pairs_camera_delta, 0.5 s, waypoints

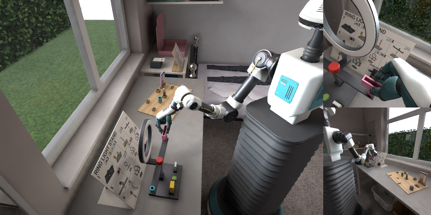R 14 125 1082, 4 94 34, -100 1 9, 11, tips 15 31 126, 20 58 127, 1 56 125, -10 40 66, -21 39 59. Base. Camera 1002, -4 -78 -63

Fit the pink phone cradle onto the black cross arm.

position x=+0 y=+7 z=+7 grip=-11 thumb thumb_x=+8 thumb_y=+55 thumb_z=-34 index index_x=-3 index_y=-28 index_z=-15 middle middle_x=+4 middle_y=-21 middle_z=-15 ring ring_x=+0 ring_y=+0 ring_z=-5 little little_x=+1 little_y=+1 little_z=-5
